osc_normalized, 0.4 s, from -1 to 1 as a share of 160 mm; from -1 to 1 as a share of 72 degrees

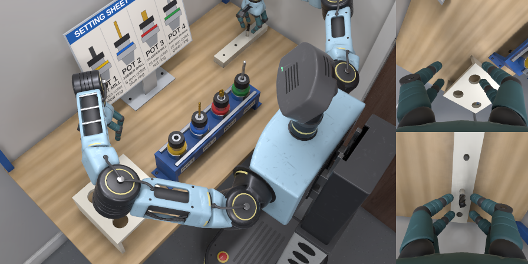R 506 -499 75, 0 0 -100, 100 4 0, 29, tips 19 -22 131, 19 22 131, -19 22 131, -19 -22 131. L 536 229 203, 0 0 -100, -83 -56 0, 70, tips 19 43 131, 19 -43 131, -19 -43 131, -19 43 131. Base. Camera -91 585 1301, 32 -41 -86, -78 -62 0

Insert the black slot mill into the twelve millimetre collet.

[0.004, -0.007, -0.001, -0.002, -0.001, -0.009, 0.75, 0.000, 0.041, 0.000, 0.000, -0.031, 0.000, 0.000, -0.036, 0.000, 0.000, 0.028, 0.000, 0.000, 0.000, 0.000, 0.000, 0.000, 0.000, -0.24, 0.000, 0.000, 0.000, 0.000, 0.000, 0.000, 0.000, 0.000, 0.000, 0.000, 0.000, 0.000, 0.000, 0.000, 0.000]
